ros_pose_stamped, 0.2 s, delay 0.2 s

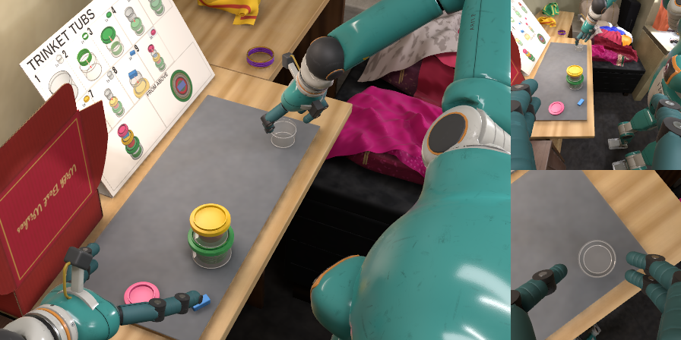R 379 -529 72, 35 -26 -90, -63 -78 -1, 66, tips 0 -42 142, 12 42 143, -12 41 143. L 394 78 305, -18 -89 -43, -98 16 7, 126, tips 0 75 145, 12 -74 147, -12 -74 147. Base. Camera 80 581 1048, 22 -68 -70, -95 -32 1
right_pose: {position: {x: 0.3789, y: -0.5291, z: 0.0718}, orientation: {x: 0.919, y: -0.326, z: 0.212, w: 0.069}}
right_gripper: {position: 0.0660}
right_thumb: {thumb_x: 0.0000, thumb_y: -0.0415, thumb_z: 0.1416}
right_index: {index_x: 0.0115, index_y: 0.0416, index_z: 0.1431}
right_middle: {middle_x: -0.0115, middle_y: 0.0414, middle_z: 0.1430}
left_pose: {position: {x: 0.3939, y: 0.0776, z: 0.3052}, orientation: {x: 0.560, y: -0.632, z: 0.324, w: 0.426}}
left_gripper: {position: 0.1261}
left_thumb: {thumb_x: 0.0000, thumb_y: 0.0751, thumb_z: 0.1454}
left_index: {index_x: 0.0115, index_y: -0.0741, index_z: 0.1465}
left_middle: {middle_x: -0.0115, middle_y: -0.0741, middle_z: 0.1465}
base: {forward: 0.0000, left: 0.0000, turn_left: 0.000}

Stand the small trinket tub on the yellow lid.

right_pose: {position: {x: 0.3908, y: -0.5416, z: 0.0422}, orientation: {x: 0.919, y: -0.326, z: 0.212, w: 0.068}}
right_gripper: {position: 0.0667}
right_thumb: {thumb_x: 0.0000, thumb_y: -0.0419, thumb_z: 0.1416}
right_index: {index_x: 0.0115, index_y: 0.0415, index_z: 0.1432}
right_middle: {middle_x: -0.0115, middle_y: 0.0413, middle_z: 0.1431}
left_pose: {position: {x: 0.3941, y: 0.0776, z: 0.3047}, orientation: {x: 0.560, y: -0.632, z: 0.324, w: 0.426}}
base: {forward: -0.0001, left: 0.0000, turn_left: 0.000}
